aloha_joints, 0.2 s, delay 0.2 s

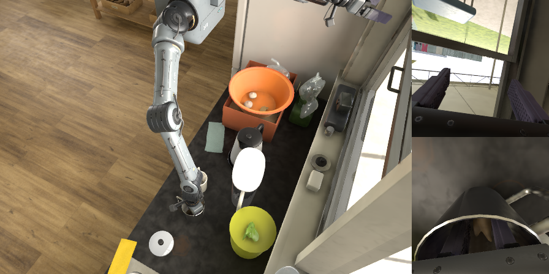R joints 53 62 -124 61 -22 11 38, 298 -602 40, -1 0 -100, -89 45 1, 36. L joints 85 3 -61 82 8 -108 57, 670 25 796, 86 40 -32, -43 90 0, 94. Torso joints 758. Camera 574 -997 1326, -26 50 -82, 89 46 0
[1.490, 0.055, -1.059, 1.432, 0.144, -1.881, 0.999, 1.00, 0.927, 1.081, -2.159, 1.061, -0.391, 0.191, 0.672, 0.38, 0.758]

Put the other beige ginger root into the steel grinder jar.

[1.490, 0.055, -1.059, 1.432, 0.144, -1.881, 0.999, 1.00, 0.929, 1.085, -2.159, 1.066, -0.392, 0.186, 0.672, 0.51, 0.758]
